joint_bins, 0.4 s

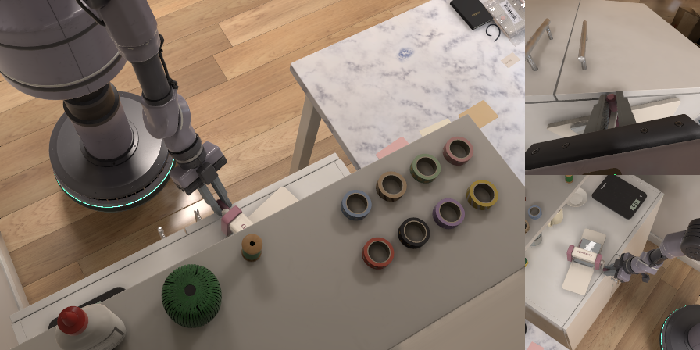R joints 80 67 99 -4 -24 10, 145 -574 819, 16 -54 -83, 96 28 0, 16. Torso joints 234. Camera -31 -975 1998, 23 33 -92, 87 -49 4

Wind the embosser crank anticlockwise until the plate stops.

145 127 124 96 132 142 33 128
